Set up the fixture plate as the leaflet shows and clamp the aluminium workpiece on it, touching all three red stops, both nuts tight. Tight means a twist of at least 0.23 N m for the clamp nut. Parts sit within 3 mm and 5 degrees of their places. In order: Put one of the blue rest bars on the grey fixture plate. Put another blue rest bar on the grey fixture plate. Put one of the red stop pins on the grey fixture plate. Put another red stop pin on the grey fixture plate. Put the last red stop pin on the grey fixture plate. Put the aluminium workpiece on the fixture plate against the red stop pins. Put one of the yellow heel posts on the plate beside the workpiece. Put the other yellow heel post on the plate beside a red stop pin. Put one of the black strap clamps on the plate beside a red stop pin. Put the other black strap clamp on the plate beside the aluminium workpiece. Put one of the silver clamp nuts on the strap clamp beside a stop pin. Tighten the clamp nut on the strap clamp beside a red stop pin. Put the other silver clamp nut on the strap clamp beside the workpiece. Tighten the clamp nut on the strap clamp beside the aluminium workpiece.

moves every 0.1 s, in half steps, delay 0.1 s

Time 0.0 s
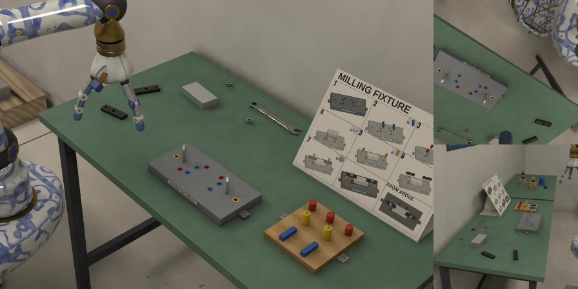C536 R451709558500600500427500568142t500418647i571541647m429541647e375664535

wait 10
R500496500t500506500i495497500m505497500
R500494500t500512500i490494500m510494500
Rt500511500i490494500m510494500
Rt500509499i491495499m509495499
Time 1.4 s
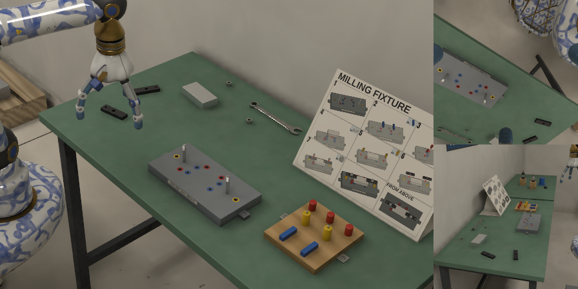C536 R451708558500600500427500568124t500430647i560535647m440535647e375664535

Rt500506500i491495500m509495500
Rt500505500i490495500m510495500
Rt500506500i490494500m510494500
Rt500507500i490494500m510494500
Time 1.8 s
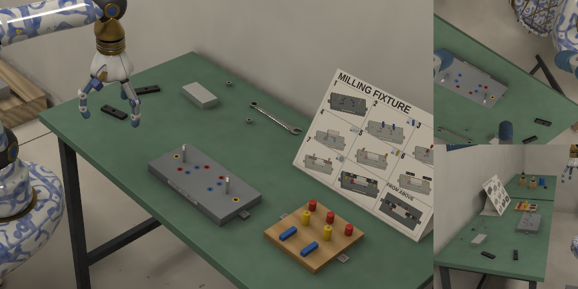C536 R451708558500600500427500568104t500436647i550529647m450529647e375664535

R500492500t500508500i490494500m510494500e500492500
R500476500t500508500i490494499m510494499e500476500
R500460500t500508500i490494495m510494495e500462500
R500452500t500508500i490494491m510494491e502456501
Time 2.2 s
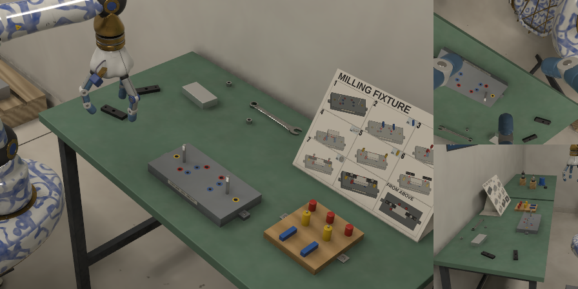C536 R451702558500600500427500568075t500447647i536521644m464521644e375659535

R500452500t500509500i489494487m511494487e501456503
R500456500t500510496i496498494m504498494e499458502
R500468500t500512492i496498495m504498495e499462497
Rt500512489e499478497
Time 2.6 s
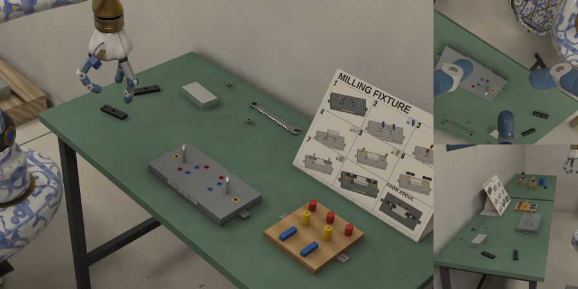C536 R451694558500600500427500568056t500459643i529517635m471517635e375650535

Rt500512491i497498498m503498498
Rt500513497i487493493m513493493
Rt500498500i500500499m500500499
Rt500498497
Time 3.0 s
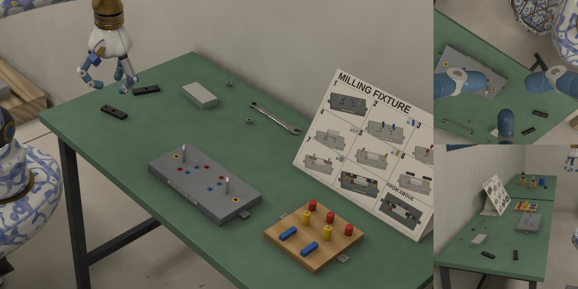C536 R451694558500600500427500569035t500472636i521512630m479512630e375649535

hold
B502495499
B506485498
R505500498 B511475497
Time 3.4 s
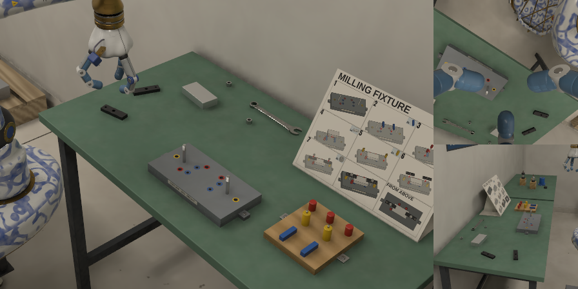C536 R453694557500600500427501569046t500469632i527516632m473516632e378649534

B515466495
B519458493
B522451493
B525445492
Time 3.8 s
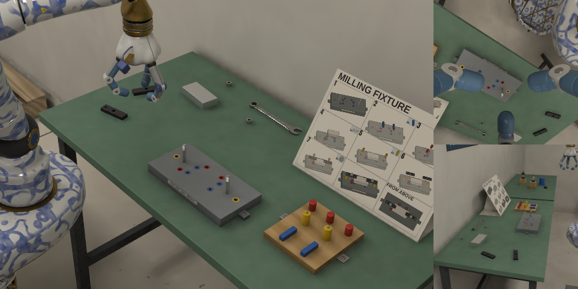C536 R472694549500600500429500570046t500469632i527516632m473516632e396649527

B526441491
B526440491
B527439491
B526441491
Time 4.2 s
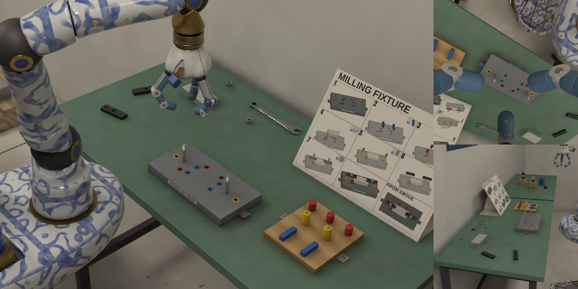C536 R498694536500600500430500572046t500469632i527516632m473516632e422649517

B524446492
B522451493
B518459494
B515466495
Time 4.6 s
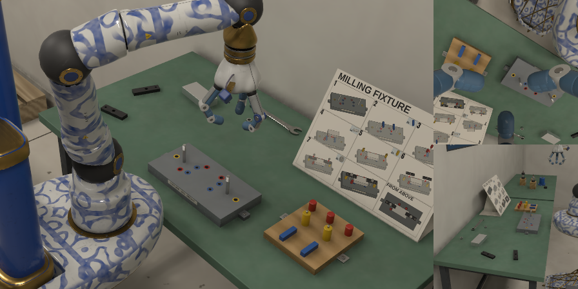C536 R522694524500600500432500574046t500469632i527516632m473516632e443649508

B510477497
B506486498
hold
hold
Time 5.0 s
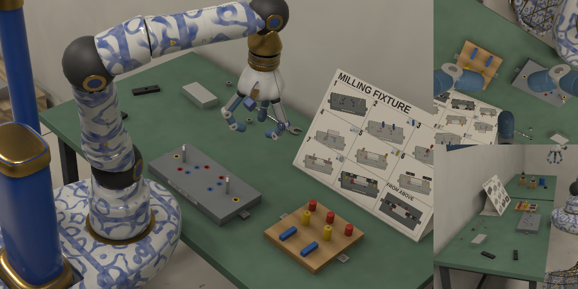C536 R527694522500600500433500574046t500469632i527516632m473516632e450649505

hold
hold
hold
R499500502500502500500
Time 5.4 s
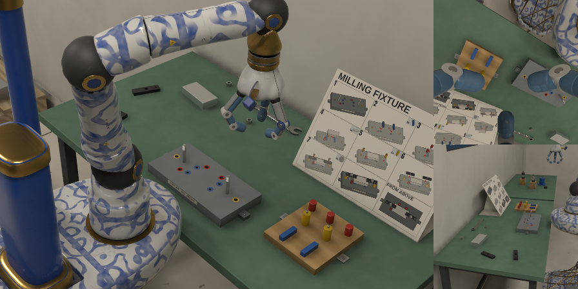C536 R527694522500600500433500574046t500469632i527516632m473516632e449649505

R503500505499508497500
R507502511499518497500
R511504518497528495500
R515506526496538492500
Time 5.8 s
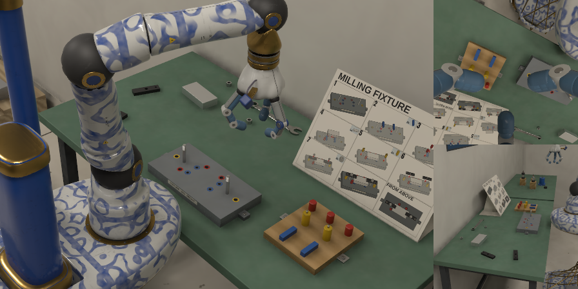C536 R529694525503600498446503584046t500469632i527516632m473516632e449648508

R517508531496548492500
R522514535499556491500
R528520537499564491500
R531528540499572489500e511488554
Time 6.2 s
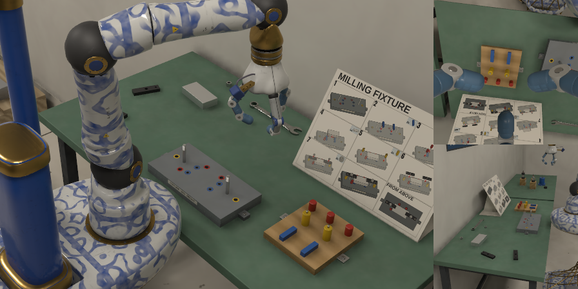C536 R534698532507600494488507599046t500469632i527516632m473516632e450646517

R534536543502576488500e515490558
R537546542504582489500e522492556
R540556539504586489500e531494552
R543566535506590489500e538498551
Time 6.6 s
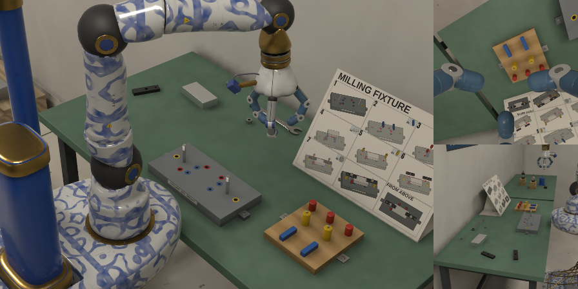C536 R541707540510599490541505591046t500469632i527516632m473516632e455644529

R540572532509590491500e542500546
R537578527509592491500
R534586524511594493500
R532588519510592495500e554510528
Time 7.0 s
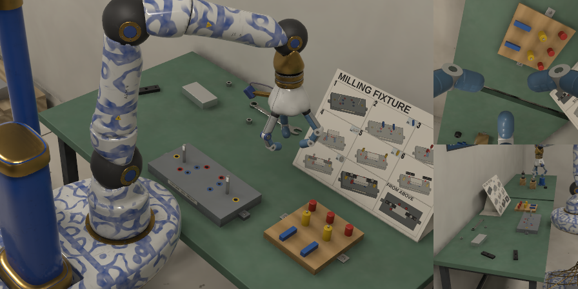C536 R549725546508599490590497543046t500469632i527516632m473516632e466645540

R527590513512590496500e555512518
R522588509512586496500e551514513
R516584509511582497500e549514510
R511576506511576499500e545514504
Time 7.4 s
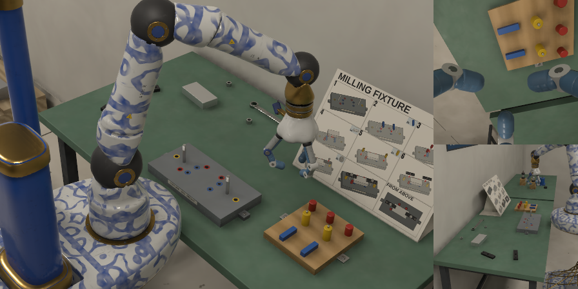C536 R555746549503600494596495472046t500469632i527516632m473516632e478648543

R508568503511570499500e542514499
R504560501508560501500e535514497
R501550503506550502500e531512496
R501538503506540502500e523510495
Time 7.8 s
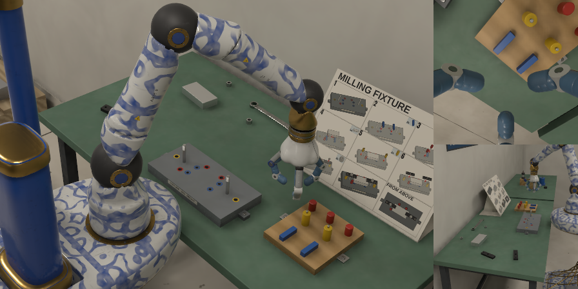C536 R555759550500600498575499434046t500469632i527516632m473516632e487651543

R500528500504530499500e516506495
R500518500502516501500
R500506500502506501500
hold
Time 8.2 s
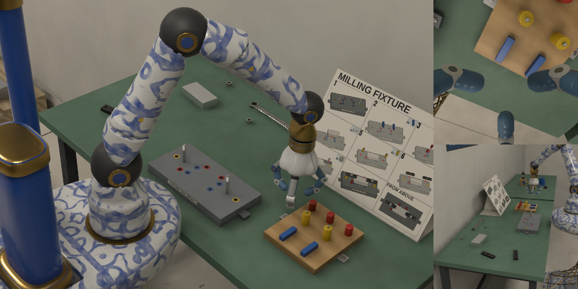C536 R556762550500600500567500426046t500469632i527516632m473516632e490652543

hold
hold
R500526500
R501556498
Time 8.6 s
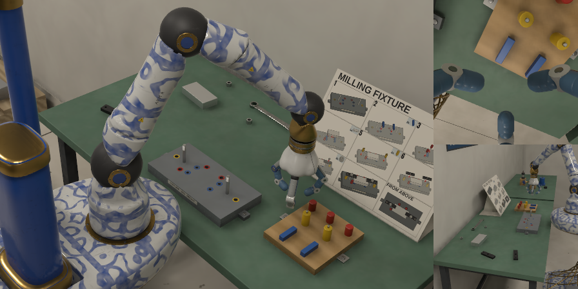C536 R555766550500600500568500426046t500469632i527516632m473516632e491653543

R503578499
R500584500
R498574499
R500554500
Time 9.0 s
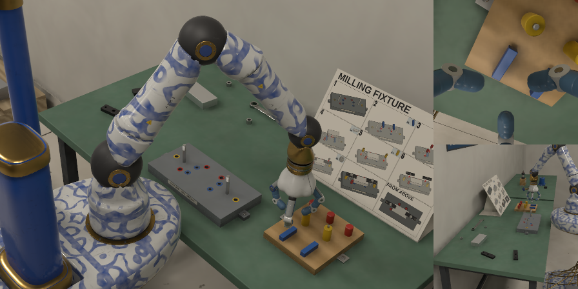C536 R556781550499600500568500426046t500469632i527516632m473516632e500659545

R498528499
R498508499
R500500500
hold
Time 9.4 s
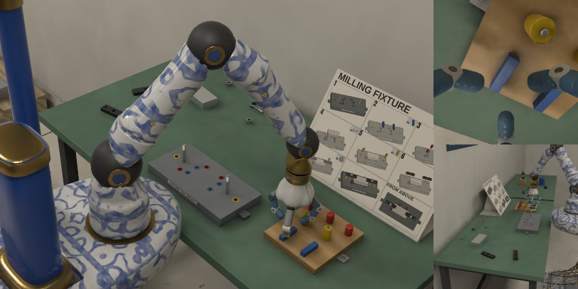C536 R556784550500600500568500426046t500469632i527516632m473516632e503660545

hold
hold
R500510500t500503500i496498500m504498500
R500520500
R503528499i496498500m504498500
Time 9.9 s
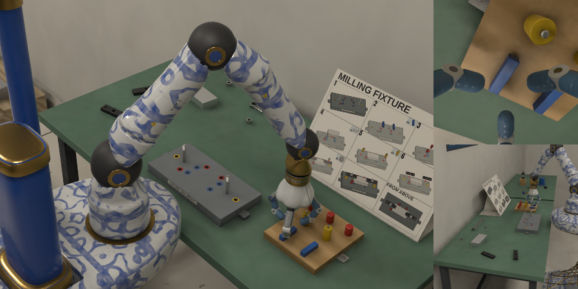C536 R556787550500600500568500426041t500471632i525515632m475515632e504661546

R503532499t500504500i496498500m504497500
R500532500t500505500i496498500m504497500
R498526499i496497500m504498500
R500518500t500503500i496497500m504498500
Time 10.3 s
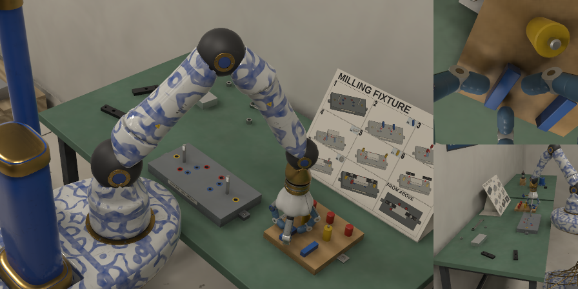C536 R556794550500600500568500426030t500476632i520512632m480512632e508665546

R500510500t500503500i496497500m504498500
R500504500t500503500i496498500m504498500
Rt500503500i496498500m504498500
Rt500504500i496498500m504497500
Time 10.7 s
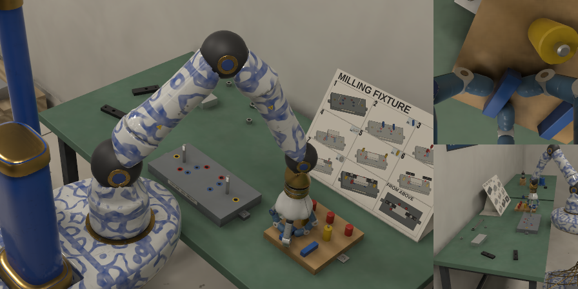C536 R556795550500600500568500426022t500479632i516509632m484510632e509665546

Rt500504500i496498500m504497500
Rt500504500i498499500m504497500
R500500500t500499500i501500500m504497500
Rt500498500m505497500
Rm505496500
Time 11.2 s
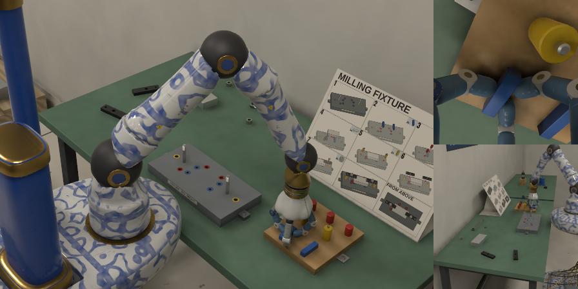C536 R556794550500600500568500426018t500480633i514509633m488508633e509665546

Rm505496499
Rm505496499
Rm505496499
Rm505495499
Rt500503499i498499499m502497498
Rt500505497i495497497m505495495
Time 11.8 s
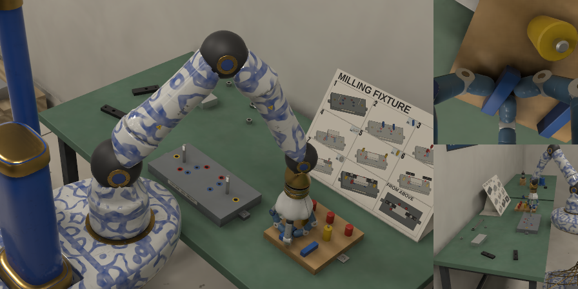C536 R556794549500600500568500426015t500479633i515509633m493506634e509665546

Rt500508496i492495495m507493492
Rt500508496i492495495m509492492
Rt500508496
Ri496495497
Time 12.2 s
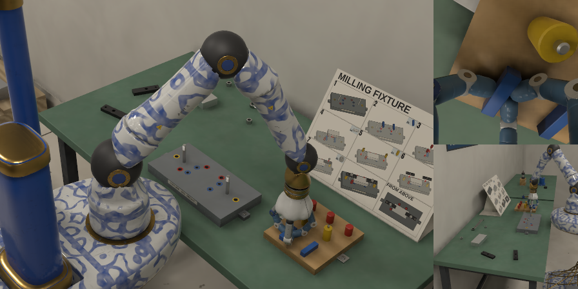C536 R556795550500600500568500426010t500481632i509507630m496507632e509665546

Rm506491494
Rm505491494
hold
R499496502
R499474504
R496446507
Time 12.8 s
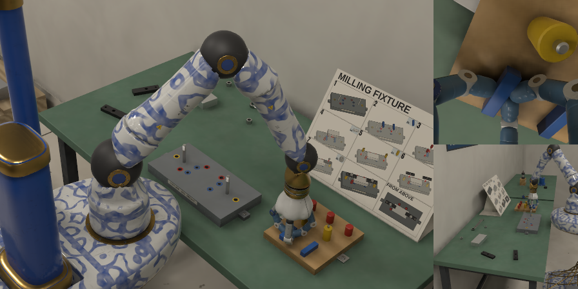C536 R556793550500600500568500426010t500481632i509507631m496507632e508664546

R478424520
R461416535i496496496m506492494
R442426552
R429444567
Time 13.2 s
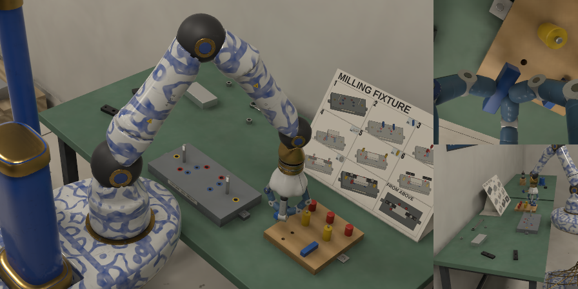C536 R548776557500600500568500426009t500481633i509507630m497507631e493654547

R420462575
R415476577
R415486577
R415494577
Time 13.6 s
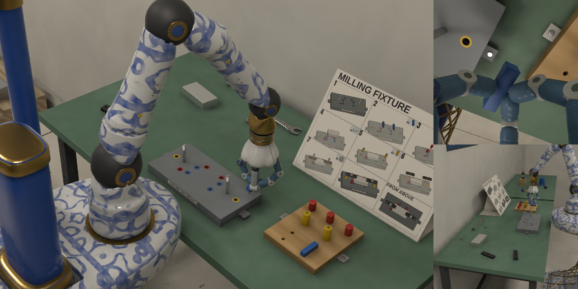C536 R530771573501600500568500426009t500481633i509507630m497507631e479649550

R415502579
R418512576
R433534562
R448554548
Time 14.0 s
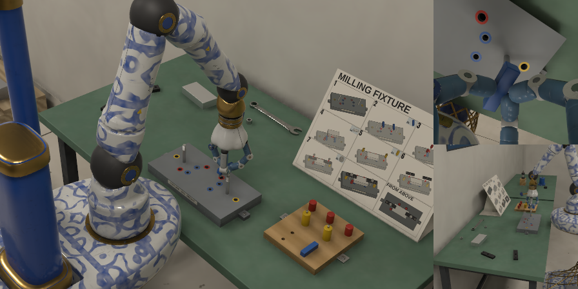C536 R512776590501600500568499426009t500481633i509507630m497507631e474649555

R472558527e532520538
R491548509e533520528
R500526500e521512513
R501508498e508504503
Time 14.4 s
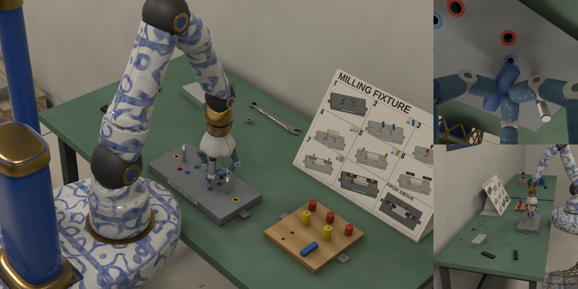C536 R510784593500600500568500426009t500481633i509507630m497507631e480652561

Re501500498
hold
R500500500
hold
R501502498497502495500
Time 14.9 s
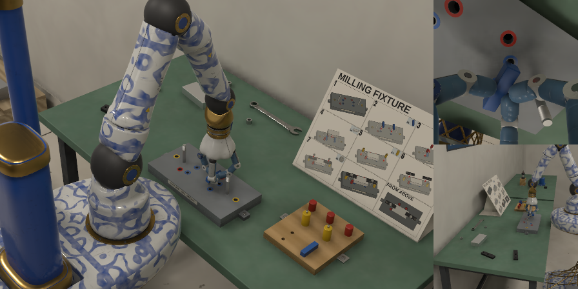C536 R510784592500600500567500426009t500481633i509507630m497507631e480652561

R501504498496502486500
R501506498497502484500
R501508498496502486500i496495496m504492495
R503508499497502489500
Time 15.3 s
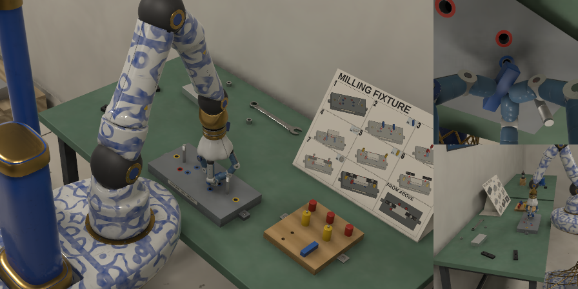C536 R511786592510600498566492425009t500481633i509507630m497507631e476652565

R500508500
R498508499
R500510500
R500510500
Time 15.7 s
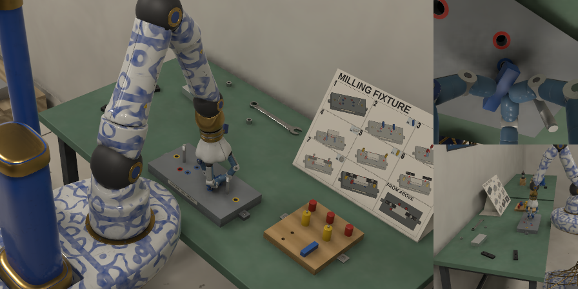C536 R511788592512599497566490425009t500481633i509507630m497507631e476653568

R500508500
R500508500
R500508500
R500508500
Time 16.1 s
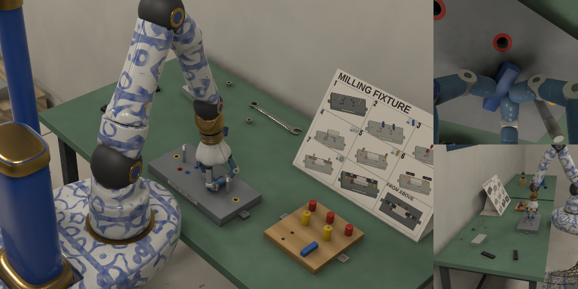C536 R511790592512599497566490425009t500481633i509507630m497507631e477655569

R500506500
R500498500
hold
hold
hold
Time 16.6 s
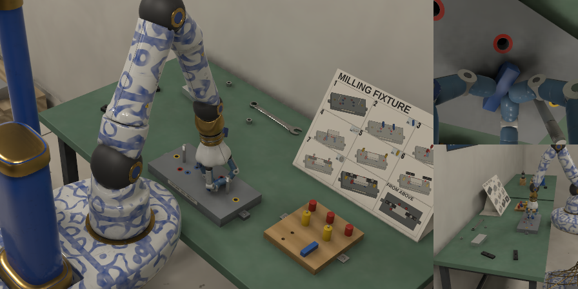C536 R511790592512599497565490425009t500481633i509507630m497507631e477655570

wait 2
R503498499i497496497m504494496
R503496499t500504498i498498499m502497498
Rt500499500i500501500m499500500
R500498500i501501500
Rt500498500i502501500m498501500
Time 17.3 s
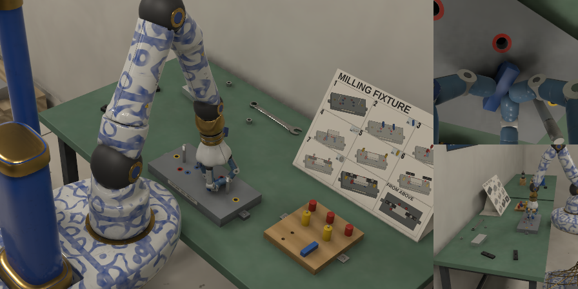C536 R511790592512599497566490425010t500480633i510507631m496507632e477654569

Rt500498500i502501500m498501500
Rt500496500i504502500m497502500
Rt500496500i506503501m489504501
Rt500498499i506502501m488504500
